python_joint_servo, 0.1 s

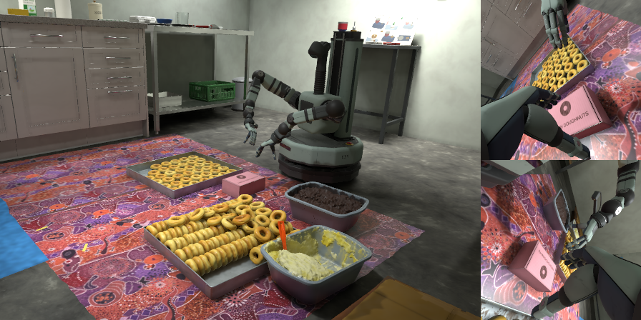R joints 127 28 24 114 -14 -8 -110, 477 -55 230, 39 18 -91, -12 98 14, 81, tips 13 -11 103, 18 89 104, 3 89 106, -10 90 102. L joints 118 55 51 119 32 3 -77, 463 164 208, 0 -1 -100, -67 75 -1, 81, tips 12 10 103, 18 -89 104, 3 -89 105, -10 -90 102. Torso joints 18. Base. Camera 1368 1926 834, -37 -87 -31, -92 38 4
right.servo_j([2.220, 0.482, 0.425, 1.987, -0.245, -0.138, -1.917])
right.gripper.move(0.081)
right.move_thumb(0.013, -0.011, 0.103)
right.move_index(0.018, 0.089, 0.104)
right.move_middle(0.003, 0.089, 0.106)
right.move_ring(-0.010, 0.090, 0.102)
left.servo_j([2.051, 0.952, 0.884, 2.081, 0.556, 0.047, -1.342])
left.gripper.move(0.081)
left.move_thumb(0.012, 0.010, 0.103)
left.move_index(0.018, -0.089, 0.104)
left.move_middle(0.003, -0.089, 0.105)
left.move_ring(-0.010, -0.090, 0.102)
torso.move(0.018)
base.move(0.000, 0.000, 0.000)

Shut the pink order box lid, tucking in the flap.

finish()
